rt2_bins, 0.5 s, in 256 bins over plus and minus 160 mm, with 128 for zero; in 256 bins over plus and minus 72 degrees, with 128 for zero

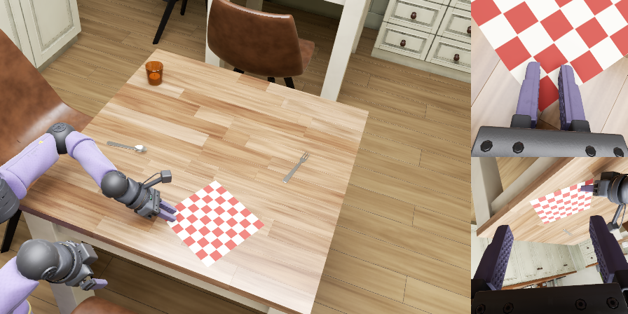R 419 65 210, 8 51 -85, -83 51 22, 68. L 437 374 15, 70 31 -65, 40 -91 0, 16. Camera 792 -329 1056, -19 67 -72, 93 35 8

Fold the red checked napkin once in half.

0 128 129 128 128 128 128 0 165 161 128 130 123 153 194
